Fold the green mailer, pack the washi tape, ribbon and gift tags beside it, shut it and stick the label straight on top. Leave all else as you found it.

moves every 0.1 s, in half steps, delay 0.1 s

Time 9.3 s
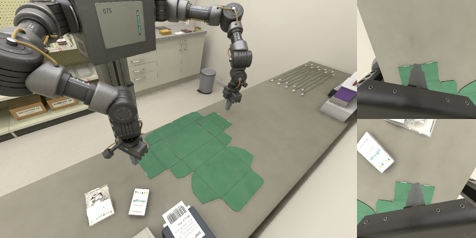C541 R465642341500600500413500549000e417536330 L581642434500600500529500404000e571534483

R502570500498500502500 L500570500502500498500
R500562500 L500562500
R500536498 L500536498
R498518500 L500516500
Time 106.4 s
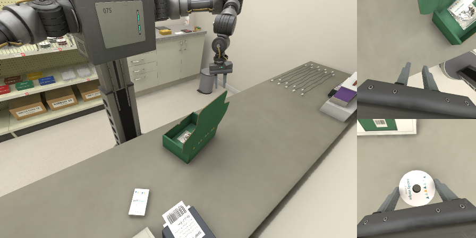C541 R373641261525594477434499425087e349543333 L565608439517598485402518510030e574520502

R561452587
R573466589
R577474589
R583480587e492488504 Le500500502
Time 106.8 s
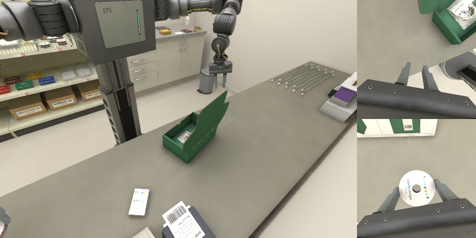C541 R384629278526594477434499425087e335535340 L564608439517598485402518510030e574520502

R589484587
R591488581
R593494579
R597498575
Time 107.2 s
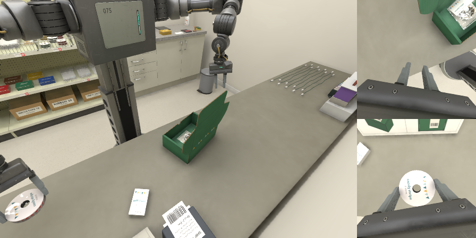C541 R402625296526594477434499425087e335534339 L565608439517598485402518510030e574520502

R599500575e566496463
R597502573e580494463
R599500573
R597502573502498500500
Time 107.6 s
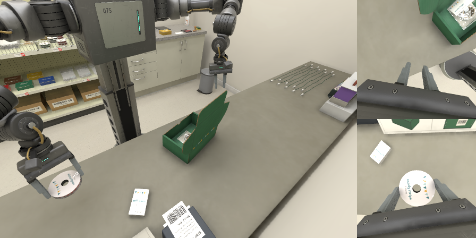C541 R422625311526594477434500425087e348533332 L565608439517598485402518510030e574520502

R597502573
R597502573e620498473
R599500573e630496478
R599500571e636494488
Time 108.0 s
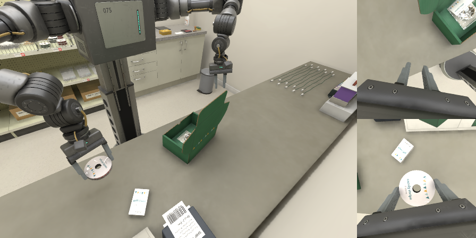C541 R442626326526594478435500424087e370533326 L565608439517598485402518510030e574520502

R597500573e638498498
R597500573 Le500494500
R595500573
R597498573
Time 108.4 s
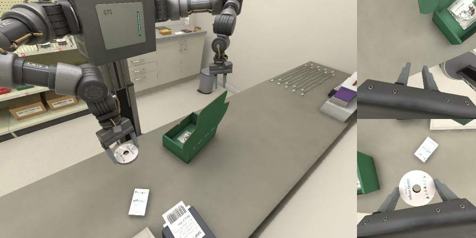C541 R465626343526594478435500424087e406532327 L565608439517598485402518510030e574519502

R595504573
R599500573
R597500573
R597500573
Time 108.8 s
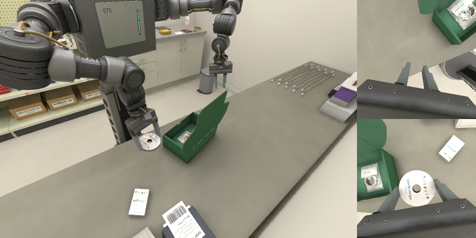C541 R482626357526594478435500424087e426534333 L565608439517598485402518510030e574519502

R595502573
R597500573
R595500571498498500500e591502577
R593500569e583498579
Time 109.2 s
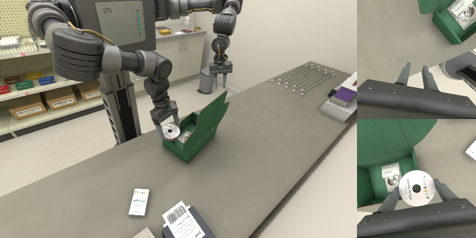C541 R502626372526594478435500424087e447536347 L565608439517598485402518510030e574519502

R587500565
R565498547
R540498530
R518500514
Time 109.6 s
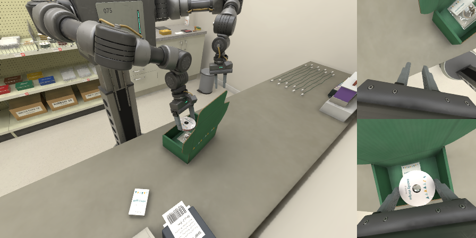C541 R520626385526594477435499424087e462536363 L565608440517598485402518510030e574519502

hold
hold
hold
hold
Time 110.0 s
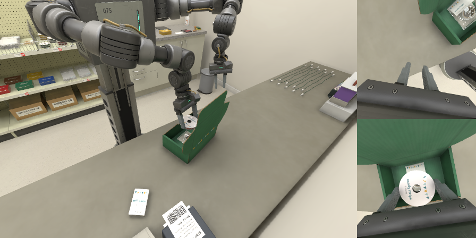C541 R522627387526594477435500424087e464537365 L565608439517598485402518510030e574519502

R500508500
R500522498
R502544496
R504562494
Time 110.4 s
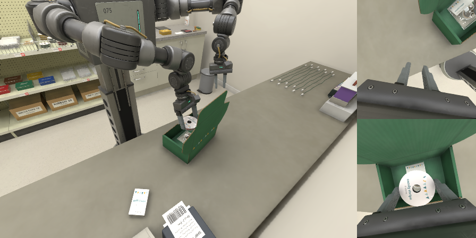C541 R522629387526594477435500424087e464538365 L565608439517598485402518510030e574519502

R506574494
R506576494
R504558496
R500534498
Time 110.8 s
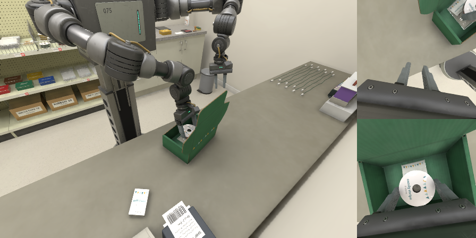C541 R523643386526594477435499424087e464548368 L565608439517598485402518510030e574519502

R498516500
R500508500500500500515
R500504500
hold
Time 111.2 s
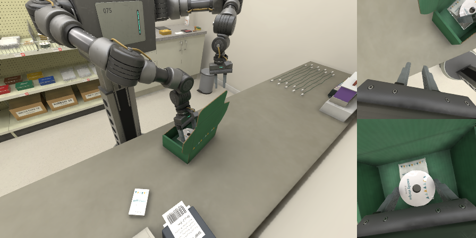C541 R524648385526594477435499424087e464552369 L565608439517598485402518510030e574519502

hold
R500496500
R498482502
R496460502
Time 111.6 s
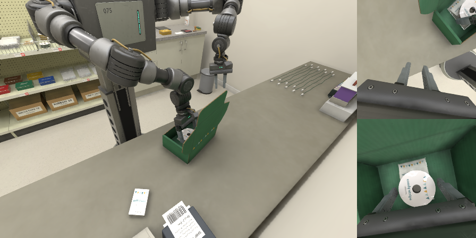C541 R524648385526594477435499424102e464552369 L565608439517598485402518510030e574519502

R494428504
R488404500500502500497
R468406476500510500500e482428460
R443428445500520500500e465434446
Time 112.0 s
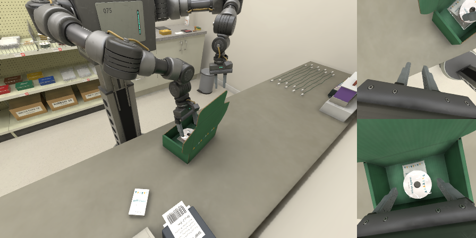C541 R522635386526594477435500424102e463543365 L565608439517598485402518510030e574519502

R423462417500530500493e449454433
R413486403502534500490e443456435
R411500397502534502500e437468437
R413498399500534502495e431482439
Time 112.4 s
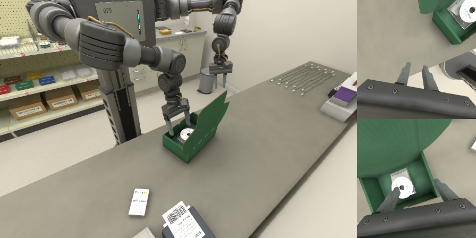C541 R508625371522594473422500437089e454532353 L565608439517598485402518510030e574520502

R411500401500534502500e425494439
R413498401500534500494e423494443
R417504397500538500500e425496451
R421510393500540500500
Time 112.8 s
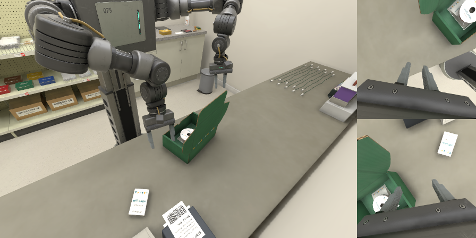C541 R491625351515594469409500458078e439529340 L565608439517598485402518510030e574519502

R433518391500538500500
R445528389500536500500
R463538390498536502500
R481544398498534500500
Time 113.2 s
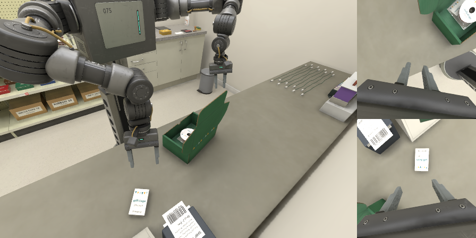C541 R476629328506594467401501484078e424532332 L564608439517598485402518510030e574519502

R493538424500526500500
R497526450500516500500
R502510478498508500500
hold
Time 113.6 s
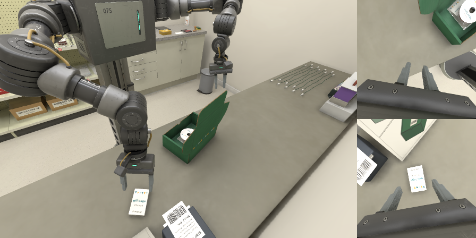C541 R474636311499594466400500504078e424538332 L565608439517598485402518510030e574519502

hold
R500500502
hold
R500506498
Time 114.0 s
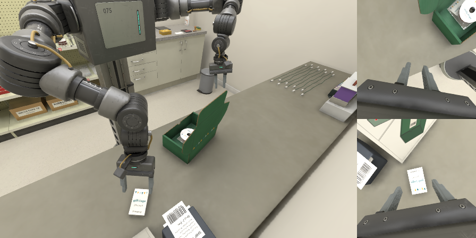C541 R474637310498594465400500505078e424539333 L565608439517598485402518510030e574519502

R500516496
R500536492500502500500
R500558488
R498568488500502500500
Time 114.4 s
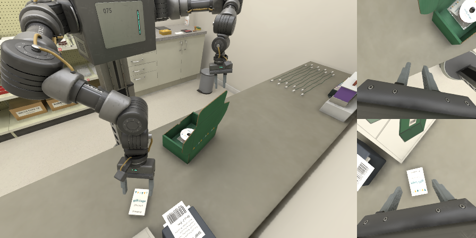C541 R474640309498594465400500506078e425541333 L565608439517598485402518510030e574519502

R500558490
R500542494e510524510
R500522500
R500510502
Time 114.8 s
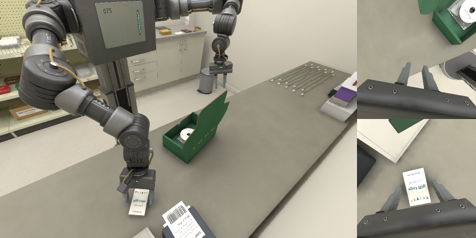C541 R474652307498594466400500507078e427549336 L565608439517598485402518510030e574519502

hold
hold
R500500500500500500474
hold
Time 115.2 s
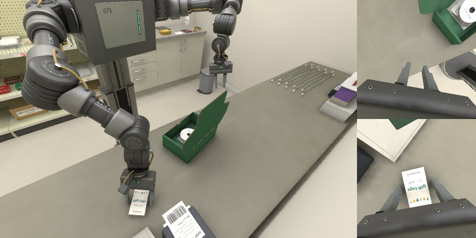C541 R474654307498594465400500507078e428550336 L565608439517598485402518510030e574519502

hold
hold
hold
hold
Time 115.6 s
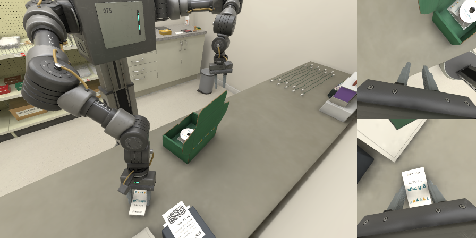C541 R474654307498594465400500507054e428550336 L565608439517598485402518510030e574519502

R500498500500500500497
R500496500
R500488500
R500460506
R500430514
R500410532500494500500
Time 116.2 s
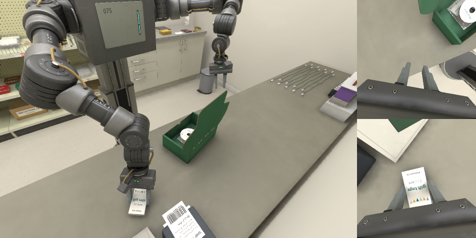C541 R474651308498594465400500506054e427548335 L565608439517598485402518510030e574519502

R503408552500488500500
R507420576500476500500
R513438596502468500500e502448498
R525458606502464502500
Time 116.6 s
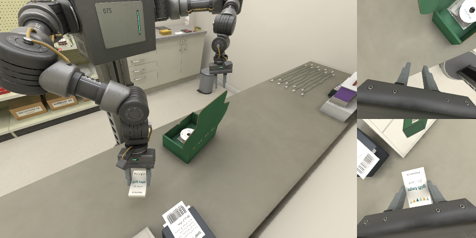C541 R475631320503594465400501494054e423533332 L565608439517598485402518510030e574520502

R541472608500466502500
R557484603500464502500
R569492601500462500500
R575496597500464500500
